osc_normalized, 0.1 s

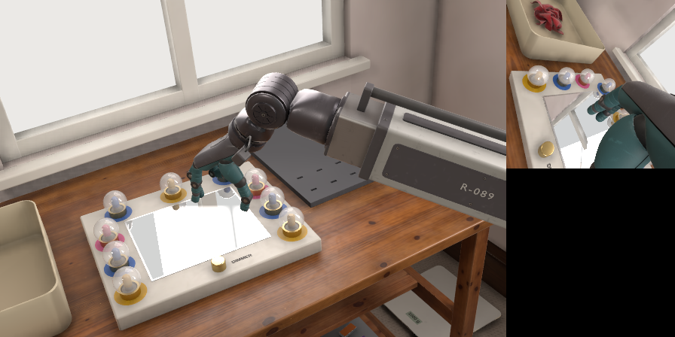R 624 204 976, 0 0 -100, 98 21 0, 79, tips 15 0 122, 24 94 122, 6 95 123, -8 32 78, -18 32 70. Base. Camera 13 777 1566, 57 -62 -54, -77 -63 -10

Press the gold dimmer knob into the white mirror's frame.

done
